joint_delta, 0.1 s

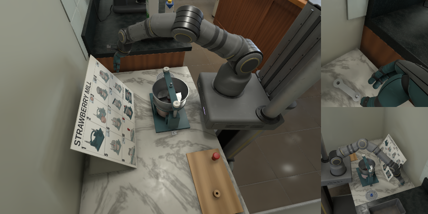R joints -7 58 -42 77 53 37 24, 609 -168 103, 17 43 -89, 41 -85 -33, 26, tips 13 20 105, 20 59 106, 5 59 105. Torso joints 576. Base. Camera 386 504 666, -2 -60 -80, -100 0 3

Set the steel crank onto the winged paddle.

R515580512410510504569501t500499500i500500500m500500500
